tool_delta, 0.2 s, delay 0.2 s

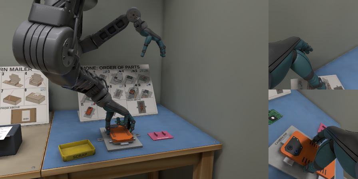R -61 336 811, -1 100 0, 95 1 30, 72, tips 15 5 126, 24 92 127, 6 92 125, -10 40 60. L 99 40 1106, 0 100 0, -95 0 -30, 96, tips 15 12 123, 21 -106 124, 4 -106 125, -13 -107 122. Base. Camera 368, 0 20 98, 100 -1 0

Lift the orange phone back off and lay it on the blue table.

R500501488500500500485t504552487i499475499m499470494r500501497 L500500500
